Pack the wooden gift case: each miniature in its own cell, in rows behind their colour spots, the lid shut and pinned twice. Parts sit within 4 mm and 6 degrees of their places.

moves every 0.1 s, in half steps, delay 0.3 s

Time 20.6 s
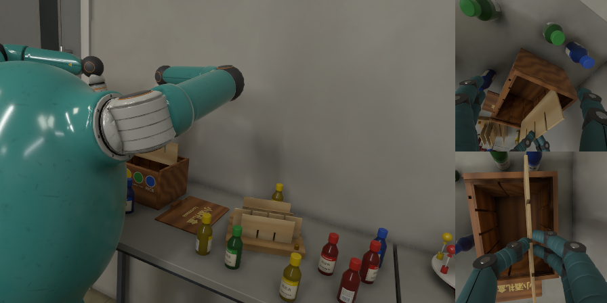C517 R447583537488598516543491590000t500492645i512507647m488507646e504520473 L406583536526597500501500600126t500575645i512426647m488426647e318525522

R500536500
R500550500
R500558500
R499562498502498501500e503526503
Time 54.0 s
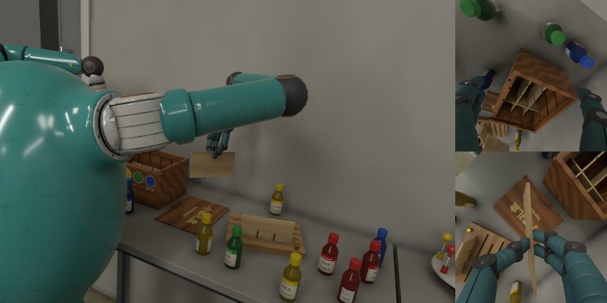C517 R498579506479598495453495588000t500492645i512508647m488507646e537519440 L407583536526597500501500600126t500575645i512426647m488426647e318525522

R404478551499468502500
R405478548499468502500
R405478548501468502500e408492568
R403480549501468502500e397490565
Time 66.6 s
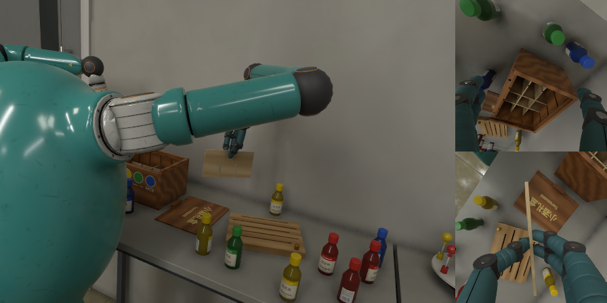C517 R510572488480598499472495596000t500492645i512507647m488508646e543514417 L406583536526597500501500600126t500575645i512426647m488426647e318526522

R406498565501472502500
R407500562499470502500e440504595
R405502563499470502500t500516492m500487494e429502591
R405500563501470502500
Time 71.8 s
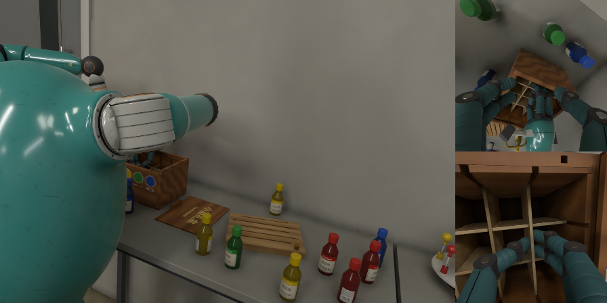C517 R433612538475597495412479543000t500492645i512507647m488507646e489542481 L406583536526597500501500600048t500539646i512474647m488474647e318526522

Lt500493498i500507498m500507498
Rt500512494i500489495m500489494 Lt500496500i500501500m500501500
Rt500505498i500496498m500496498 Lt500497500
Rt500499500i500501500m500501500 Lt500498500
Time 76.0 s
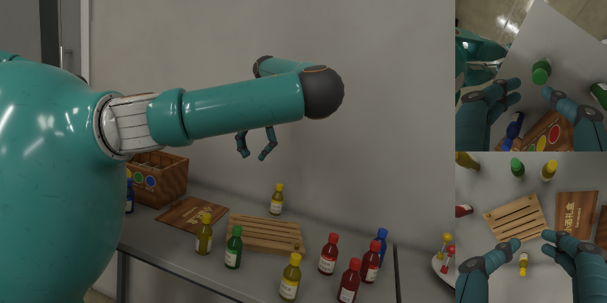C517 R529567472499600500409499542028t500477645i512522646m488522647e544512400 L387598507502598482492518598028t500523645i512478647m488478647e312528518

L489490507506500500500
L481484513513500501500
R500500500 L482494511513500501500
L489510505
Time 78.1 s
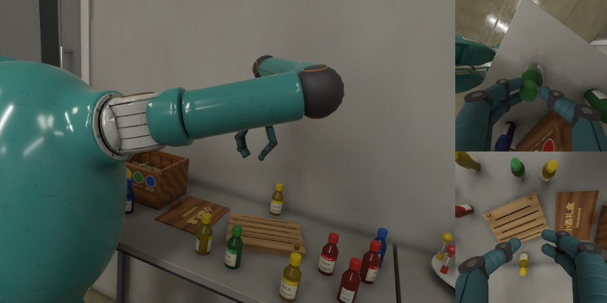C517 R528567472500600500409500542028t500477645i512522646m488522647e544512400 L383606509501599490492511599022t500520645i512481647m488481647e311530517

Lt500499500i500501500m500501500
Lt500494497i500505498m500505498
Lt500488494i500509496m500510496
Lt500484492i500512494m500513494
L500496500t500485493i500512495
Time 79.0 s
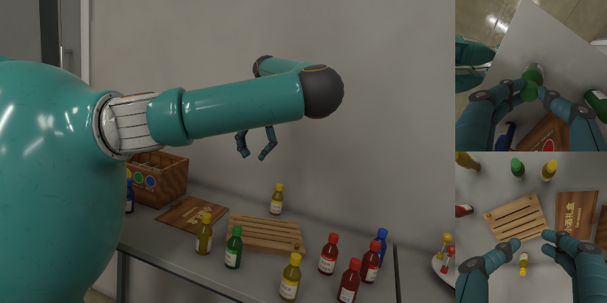C517 R528567472500600500409500542028t500477645i512522646m488522647e544512400 L383606509501599489492511599011t500514645i512487646m488486646e311530517

L505392503500502500500
L514392505
L537404513
L561422521
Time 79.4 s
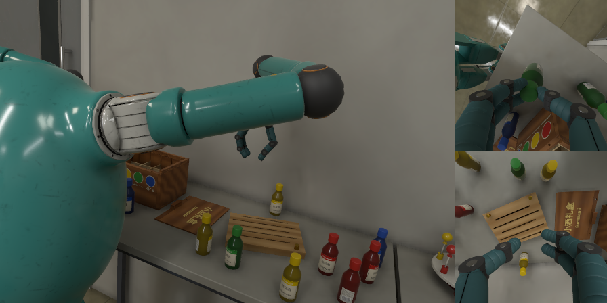C517 R528567472500600500409500542028t500477645i512522646m488522647e544512400 L384589510501599490492510599011t500514645i512487646m488486646e309521514

L584448529e587490553
L599472536
L605486536
L605492536502500499500
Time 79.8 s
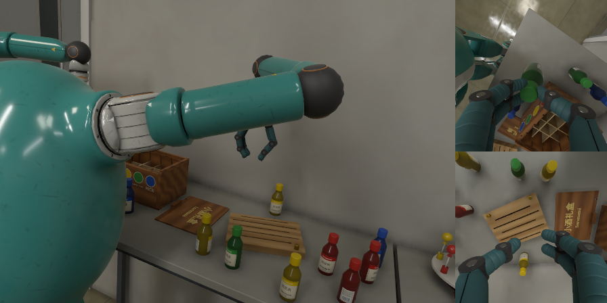C517 R528567472500600500409500542028t500477645i512522646m488522647e544512400 L391572512501599490492510599011t500514645i512487646m488486646e316518518

L605494536
L605494536
L605492536
L603492537
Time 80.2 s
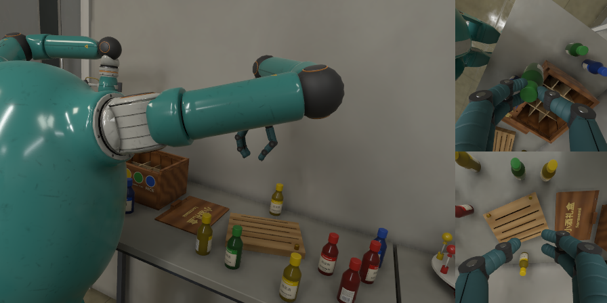C517 R528567472500600500409500542028t500477645i512522646m488522647e544512400 L415567521501599490492510599011t500514645i512487646m488486646e344518530

L596496534
L584500529
L555512518
L525520510
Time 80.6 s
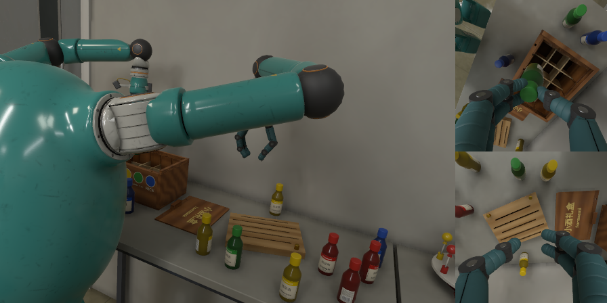C517 R529567472500600500409500542028t500477645i512522646m488522647e544512400 L435566528500600490492510599011t500514645i512487646m488486646e361519532

L507516504
L501506502501500498500
hold
hold
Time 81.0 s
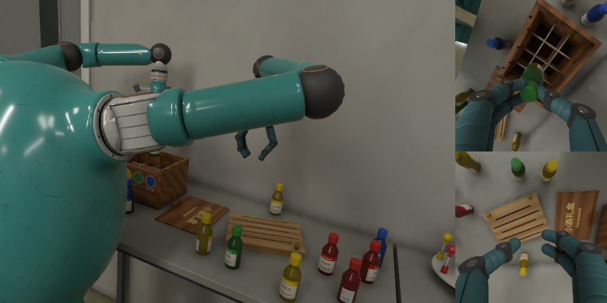C517 R529567472500600500409500542028t500477645i512522646m488522647e544512400 L448568532500600491492509599011t500514645i512487646m488486646e374520531

L500514500
L501532502501500502500
L501548502
L502554501i500510497
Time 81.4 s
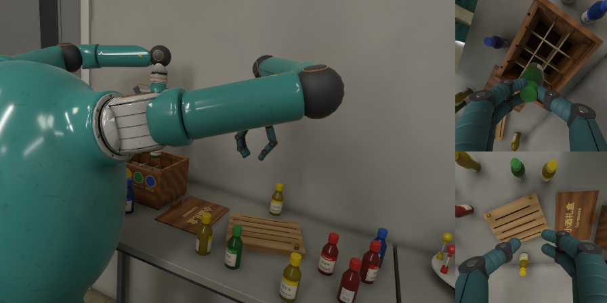C517 R528567472500600500409500542028t500477645i512522646m488522647e544512400 L448569533501600491493509599011t500514645i512487646m488486646e373521531

L502558499
L499562498
L499574498
L500580500
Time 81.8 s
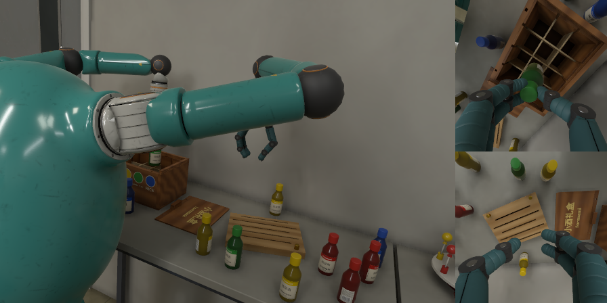C517 R529567472500600500409500542028t500477645i512522646m488522647e544512400 L448580533500600491492509599011t500514645i512487646m488486646e374527532

L500572500
L500556500
L500542500
L500530500
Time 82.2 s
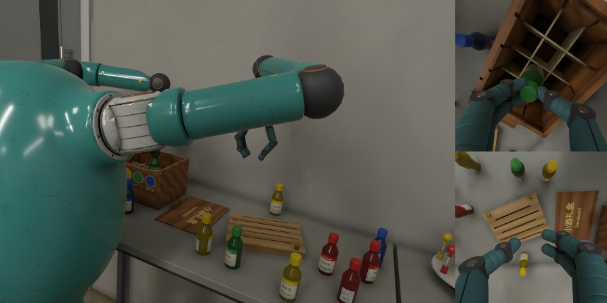C517 R528567472500600500409500542028t500477645i512522646m488522647e544512400 L448594533500600491493509599011t500514645i512487646m488486646e374533533

L500514500
hold
hold
hold
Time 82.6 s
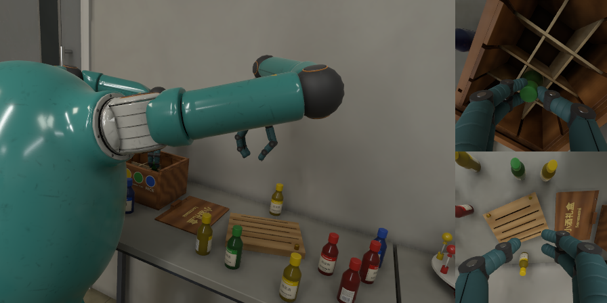C517 R528567472500600500409500542028t500477645i512522646m488522647e544512400 L448604533500600492493508599011t500514645i512487646m488486646e374539533

L500500500t500489496i500508497m500510496
Lt500496499i500503499m500503499
Lt500501500i500499500m500499500
Lt500502500i500498500m500498500
Lt500502500i500497500m500497500
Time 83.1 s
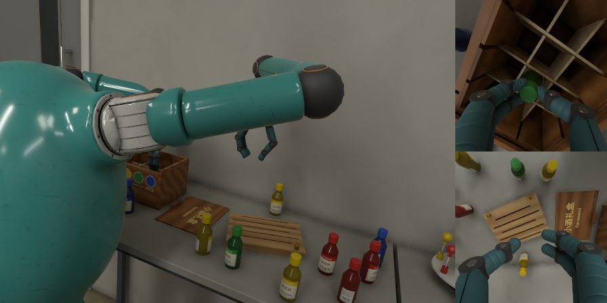C517 R528567472500600500409500542028t500477645i512522646m488522647e544512400 L448605533500600492493508599011t500514645i512487646m488486646e374539533

hold
hold
hold
L500496500
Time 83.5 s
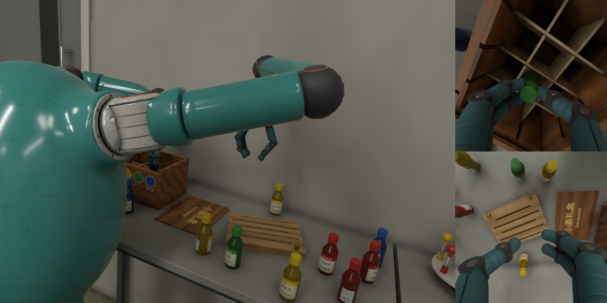C517 R528567472500600500409500542028t500477645i512522646m488522647e544512400 L448604533500600492493508599015t500517645i512485646m488483647e374539533

L497482503
L492466508t500503500i500496500m500497500
L473454524499504498500t500505500i500495500m500496500
L453450542500508500500t500505500i500495500
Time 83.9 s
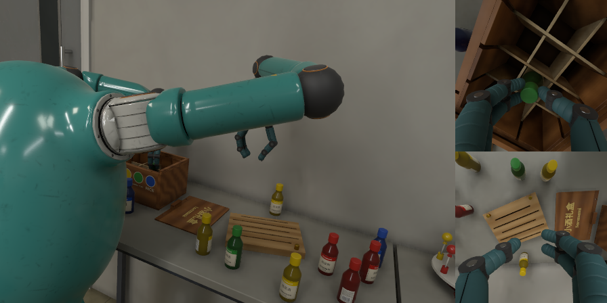C517 R528567472500600500409500542028t500477645i512522646m488522647e544512400 L448604533500600492493508599017t500517645i512484647m488482647e374539533

L436456556500512500500
L430466562498514501500t500502500
L426474563498514501500
L426474565500514500500
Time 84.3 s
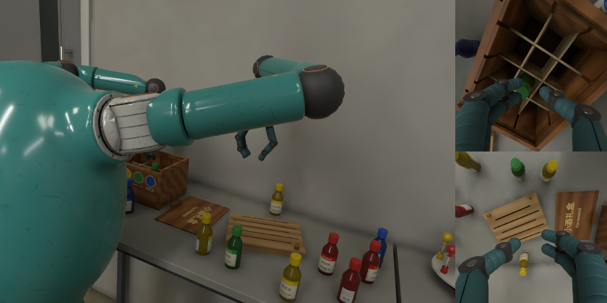C517 R529567472500600500409500542028t500477645i512522646m488522647e544512400 L442596538500600491495509600025t500521645i512480647m488479647e368534534

L426476565500514500500
L426478565500512500500
L428490563500512500500
L433506559500512500500
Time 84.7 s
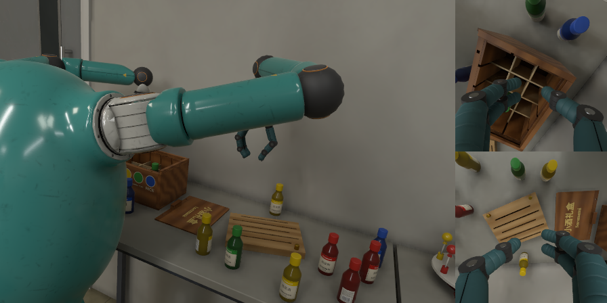C517 R528567472499600500409500542028t500477645i512522646m488522647e544512400 L425588553499600490507510599028t500523645i512478647m488478647e354530534

L448532545500510500500
L468552529
L485554514e494516502
L497540505
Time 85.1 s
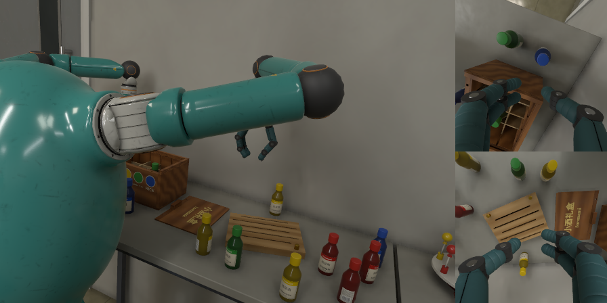C517 R528567472500600500409500542028t500477645i512522646m488522647e544512400 L411587564499599489515511598028t500523645i512478647m488478647e348530533

L500518500502502499500
hold
L500500500
hold
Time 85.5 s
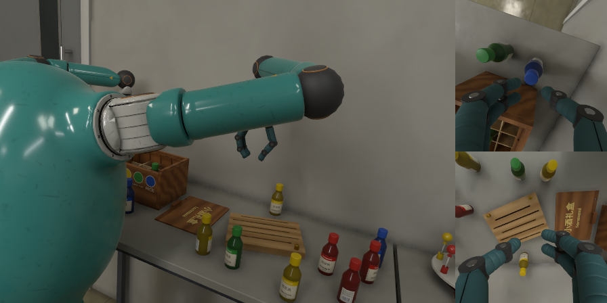C517 R528567472500600500409500542028t500477645i512522646m488522647e544513400 L407597568498599489517511598028t500523645i512478647m488478647e346534533

hold
hold
L494510500
L490520501
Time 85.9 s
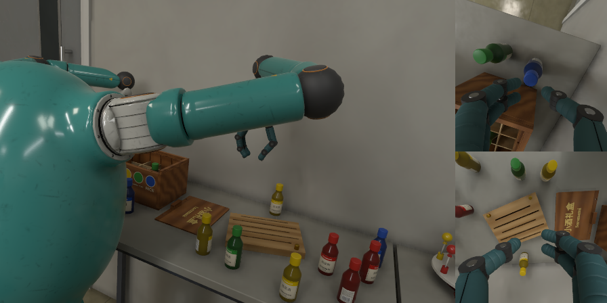C517 R528567472500600500409500542028t500477645i512522646m488522647e544512400 L407597568499599490518510598028t500523645i512478647m488478647e346534533

L490528501
L498528501t500497500i500503500m500503500
L500528500t500496499i500503499m500503499
L500524500t500497500i500502500m500503500
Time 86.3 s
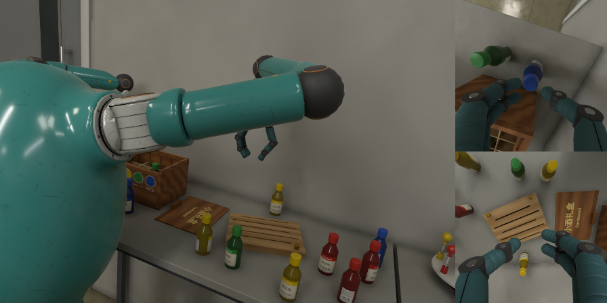C517 R528567472500600500409500542028t500477645i512522646m488522647e544512400 L405601568498599490518510598028t500523645i512478647m488478647e345536533

L500514500500498500500t500495499i500504499m500504499
Lt500501500i500499500m500499500
Lt500501500i500500501m500500501
Lt500498501i500503501m500503501
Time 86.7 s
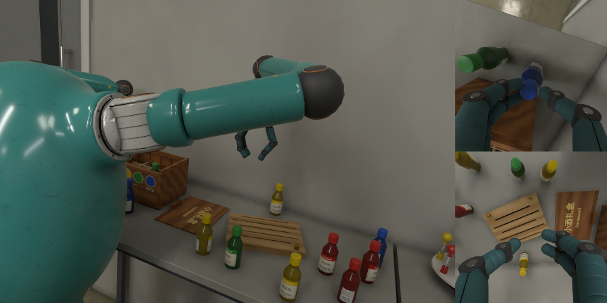C517 R528567472500600500409500542028t500477645i512522646m488522647e544512400 L405606568498599490518510598021t500519645i512481646m488481646e345538533

hold
Li500506500m500506500
Lt500495500i500506500m500506500
Lt500495500i500506500m500506500
Lt500496498i500503498m500503498
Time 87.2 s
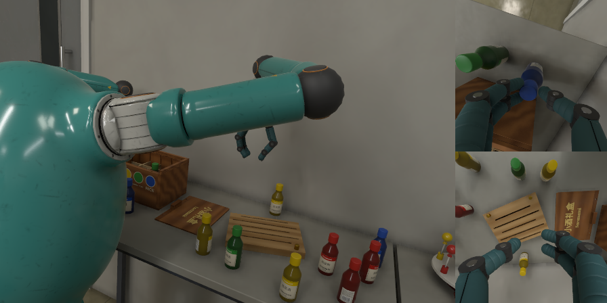C517 R528567472500600500409500542028t500477645i512522646m488522647e544512400 L405606568499599490517510598017t500517646i512484647m488484647e345538533

Lt500490495i500507496m500507496
Lt500485492i500511494m500512494
L500496500t500484493i500512495
L500478500m500512495
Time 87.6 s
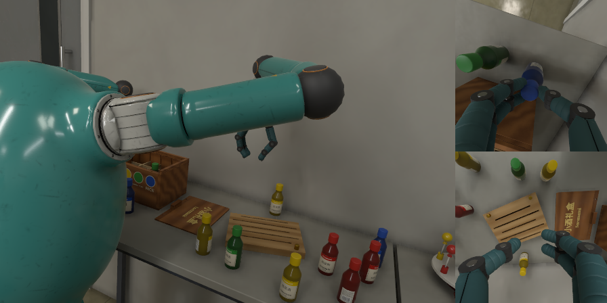C517 R528567472500600500409500542028t500477645i512522646m488522647e544512400 L405606568499599490517510598013t500516646i512486648m488486648e345538533

L500454500
L500424500
L500400500
L502388499500502500500
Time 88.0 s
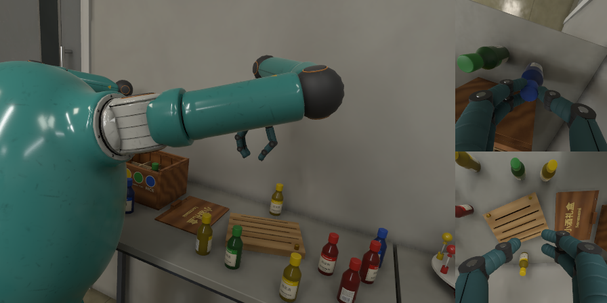C517 R528567473500600500409500542028t500477645i512522646m488522647e544512400 L405604568499599490517510598011t500515645i512487646m488486646e345537533

L505388497
L523396484499508502500
L543408468499514502500
L567438449500518500500
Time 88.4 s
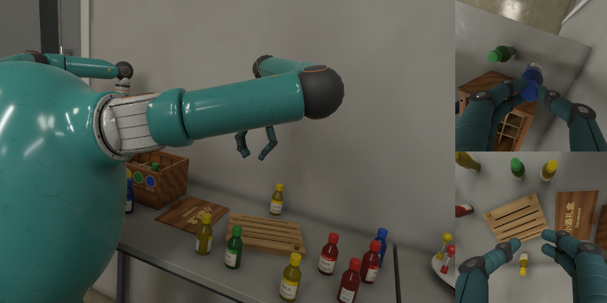C517 R528567472500600500409500542028t500477645i512522646m488522647e544512400 L405582568499600490518510598011t500515645i512487646m488487646e345526532

L580466437500522500500
L590488433500526500500
L592494432502526499500
L592498432501524498500
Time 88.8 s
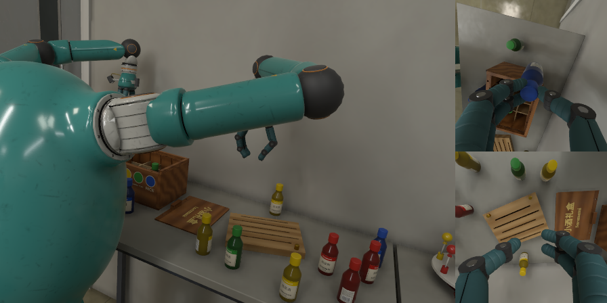C517 R528567472500600500409500542028t500477645i512522646m488522647e544512400 L414566562498599490526510596011t500515645i512487646m488487646e351520532

L591498430499524498500
L591500430500526500500
L590500433500526500500
L584502436499524498500
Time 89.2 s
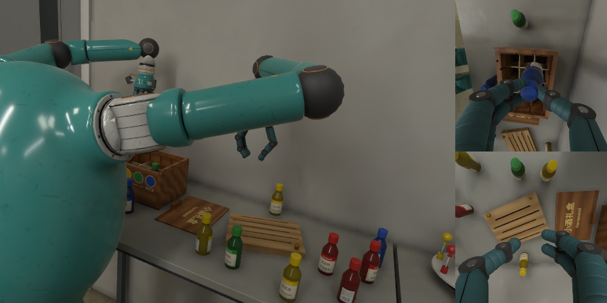C517 R529567472500600500409500542028t500477645i512522646m488522647e544512400 L433564548496600492543509590011t500515645i512487646m488487646e365519532

L574504445499520498500
L548514464499512498500
L524522481500506500500
L507518494
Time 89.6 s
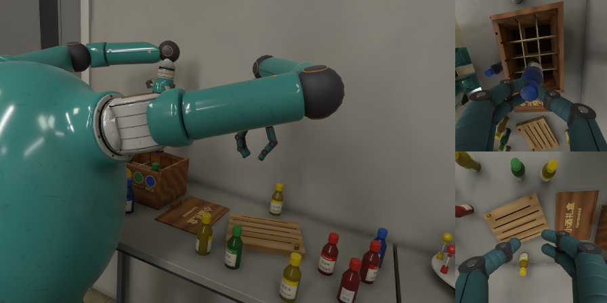C517 R529567472500600500409500542028t500477645i512522646m488522647e544512400 L453565533494600493559509580011t500515645i512487646m488487646e383519529

hold
hold
hold
L499514498501500498500
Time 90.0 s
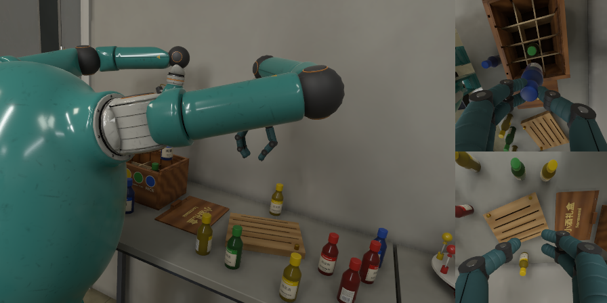C517 R528567473500600500409500542028t500477645i512522646m488522647e544512400 L460568528494600493564509576011t500515645i512487646m488487646e390521527

L501532498504500499500
L499546498
L501554498
L500560500
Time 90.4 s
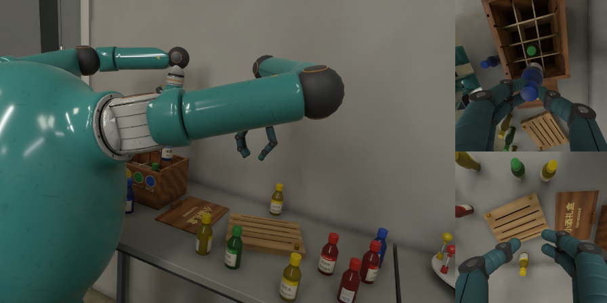C517 R529567472500600500409500542028t500477645i512522646m488522647e544512400 L460569528495600493564508576011t500515645i512487646m488487646e389521527

L500564500
L500574500
L502580499499500498500
L500574500
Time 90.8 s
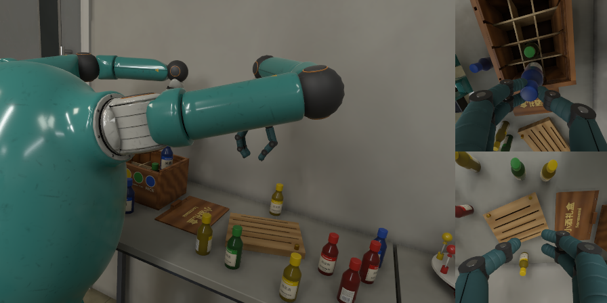C517 R529567472500600500409500542028t500477645i512522646m488522647e544512400 L460583528494600495564508576011t500515645i512487646m488487646e389529529

L500558500
L500542500
L499528498
L499514498
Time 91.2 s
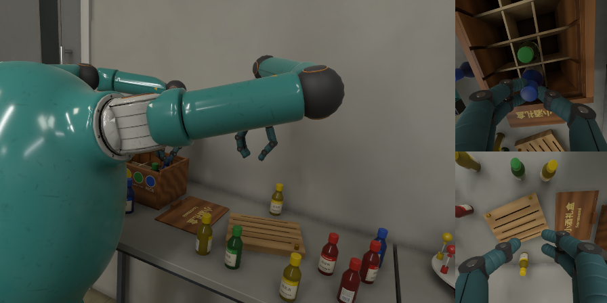C517 R529567473500600500409500542028t500477645i512522646m488522647e544512400 L460599528495600494565508576011t500515645i512487646m488487646e388537529

L500504500
hold
hold
Lt500489495i500508497m500509496
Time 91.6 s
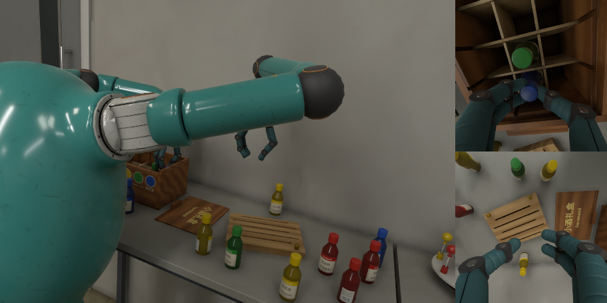C517 R529567472500600500409500542028t500477645i512522646m488522647e544512400 L460604528495600495565507576011t500515645i512487646m488487646e388539529

Lt500496499i500503499m500503499
Lt500501500i500499500m500499500
Lt500502500i500498500m500498500
Lt500502500i500497500m500497500
L500500500m500498500
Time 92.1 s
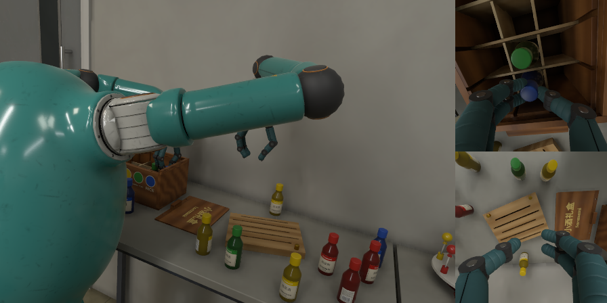C517 R529567472500600500409500542028t500477645i512522646m488522647e544512400 L460604528495600495565507576012t500515645i512486646m488486646e388540529

hold
hold
L500498500
L496480501
L485462504500504500500t500503500i500497500m500496500
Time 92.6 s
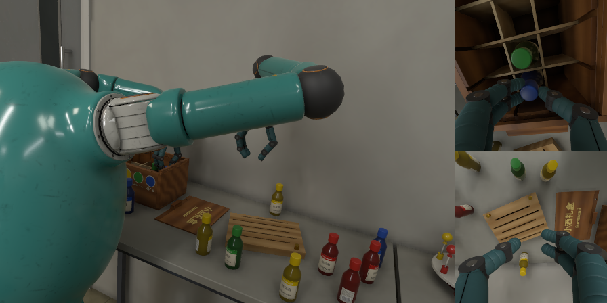C517 R528567472500600500409500542028t500477645i512522646m488522647e544512400 L460604528495600495565507576017t500517645i512483646m488483647e388539529

L452454515500510500500t500505500i500495500m500495500
L420458528501518502500
L402470535498522501500t500503500e408472519
L393482535498524501500t500502500e400478514
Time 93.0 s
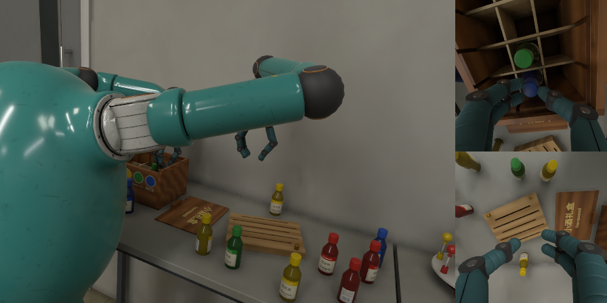C517 R529567472500600500409500542028t500477645i512522646m488522647e544512400 L457599528495600495566507575020t500519645i512482646m488482647e384536531

L391486535501524502500
L391490533501526502500
L393488535500526500500
L393490535498524501500
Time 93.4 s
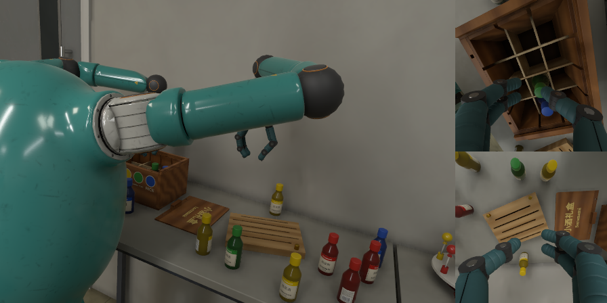C517 R528567472500600500409500542028t500477645i512522646m488522647e544512400 L436593535494600495577508563027t500523645i512478646m488478647e363531534

L391488535499524502500
L395492534501524502500
L409506531501522502500
L426524526501518502500
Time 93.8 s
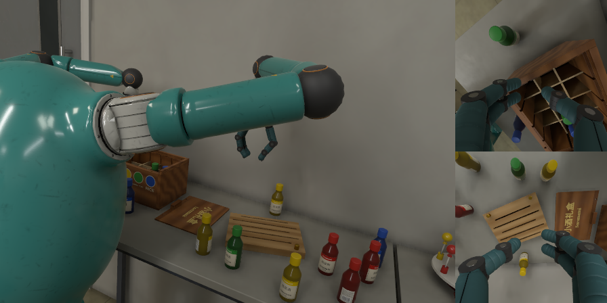C517 R528567472499600500409500542028t500477645i512522646m488522647e544512400 L416591542493600496586509550028t500523645i512478646m488478647e346530533

L457536516
L483536507500504500500
L498524501
R500500500
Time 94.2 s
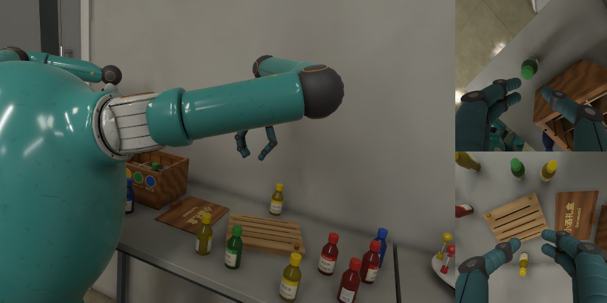C517 R528567472500600500409500542028t500477645i512522646m488522647e544512400 L394593548491600497593510534028t500523645i512478646m488478647e329530528

hold
hold
L502512499
L503526497
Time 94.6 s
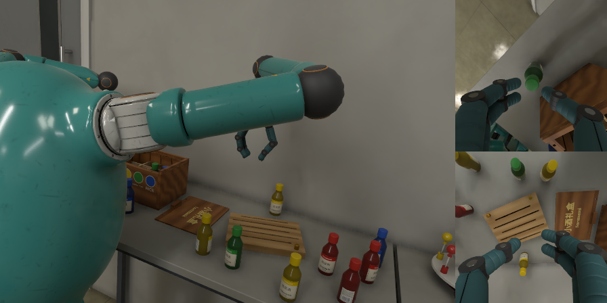C517 R528567472500600500409500542028t500477645i512522646m488522647e544512400 L393597549491600497594510533028t500523645i512478646m488478647e329531528

L503530497
L501526498t500497500i500503500m500503500
L502524499498498501500t500496499i500503499m500503499
L500522500t500497500i500502500m500502500
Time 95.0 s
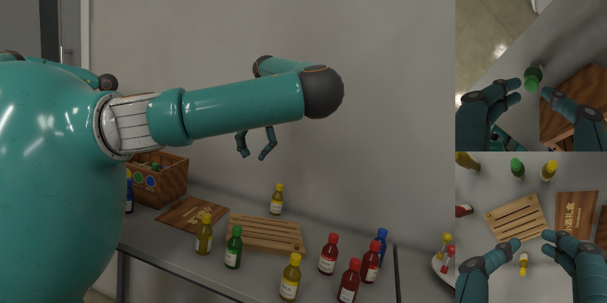C517 R528567472500600500409500542028t500477645i512522646m488522647e544512400 L394600548491600497594510533028t500523645i512478646m488478647e329532528

L500514500500500500500t500495499i500504499m500504499
Lt500501500i500499500m500499500
Lt500495498i500504499m500504499
Lt500498501i500502501m500503501
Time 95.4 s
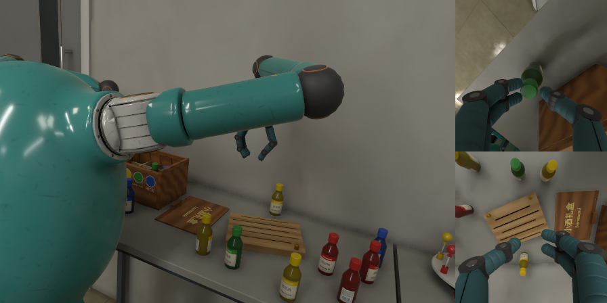C517 R528567472500600500409500542028t500477645i512522646m488522647e544512400 L394605548490599496594511534022t500520645i512480646m488481646e330535528

Lt500497501i500503501
Lt500498502i500503501m500503501
Lt500496500i500505500m500501500
Lt500497500i500505500
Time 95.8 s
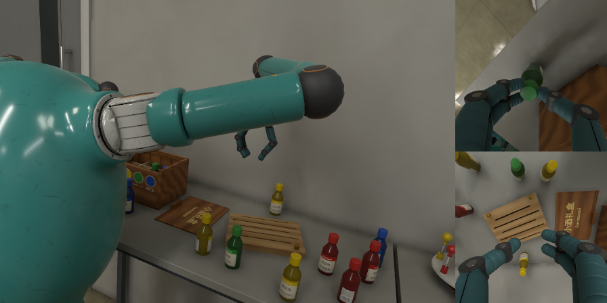C517 R528567472500600500409500542028t500477645i512522646m488522647e544512400 L394606548490599496594510534016t500517645i512483646m488483646e330535528

Lt500497499i500502499m500504499
Lt500491496i500506497m500509497
Lt500488495i500508496m500511496
L500496500
L500480500t500488495i500508497m500510496e500484500
